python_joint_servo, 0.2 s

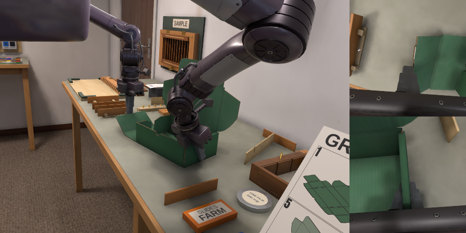R joints 60 37 -104 98 -36 -50 132, 477 -120 22, 48 -2 -88, -3 -100 1, 9. L joints 75 44 -103 83 -65 -8 128, 493 253 63, 0 1 -100, -1 -100 -1, 0. Torso joints 832. Base. Camera -148 -599 394, 69 65 -31, 70 -71 7
right.servo_j([1.045, 0.651, -1.810, 1.703, -0.631, -0.877, 2.300])
right.gripper.move(0.009)
left.servo_j([1.309, 0.761, -1.800, 1.446, -1.142, -0.148, 2.237])
left.gripper.move(0.000)
torso.move(0.832)
base.move(0.000, 0.000, 0.000)

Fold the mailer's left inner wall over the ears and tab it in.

right.servo_j([1.046, 0.649, -1.832, 1.705, -0.583, -0.893, 2.282])
right.gripper.move(0.000)
left.servo_j([1.293, 0.771, -1.842, 1.396, -1.079, -0.124, 2.182])
torso.move(0.830)
